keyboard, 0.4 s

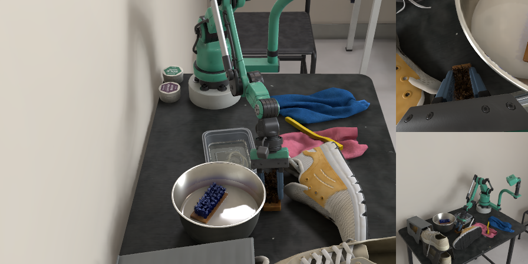R 114 789 807, 3 88 -47, -99 7 7, 26. Camera 1572, -3 61 79, 100 5 0

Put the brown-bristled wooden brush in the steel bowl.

> r21 s2 e3 j1 x26
